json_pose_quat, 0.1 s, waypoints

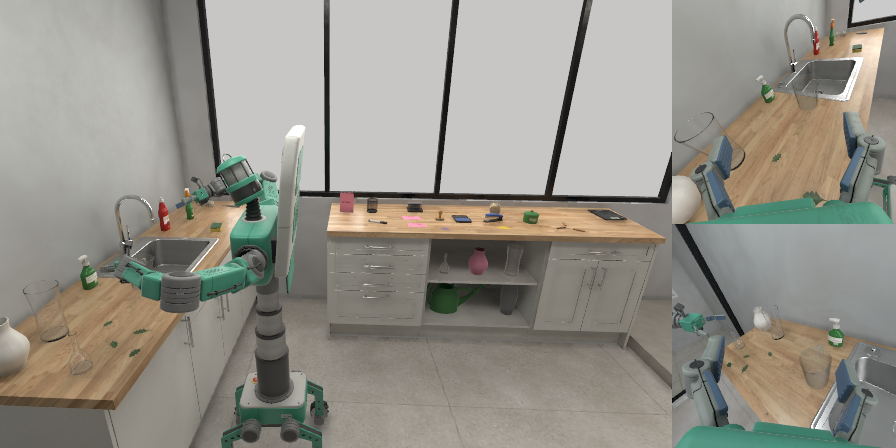R 437 -222 1302, 72 66 -22, 54 -73 -42, 116. L 491 231 1209, 53 -79 -31, -83 -55 -4, 116. Base. Camera -283 1553 1874, -1 -94 -35, -100 1 1
{"right": {"position": [0.437, -0.222, 1.302], "rotation": [0.349, -0.774, -0.113, -0.516], "gripper": 0.116}, "left": {"position": [0.491, 0.231, 1.209], "rotation": [0.264, 0.708, -0.395, 0.523], "gripper": 0.116}, "base": [0.000, 0.000, 0.000]}

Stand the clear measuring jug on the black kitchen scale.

{"right": {"position": [0.471, -0.211, 1.295], "rotation": [0.318, -0.809, -0.112, -0.482]}}
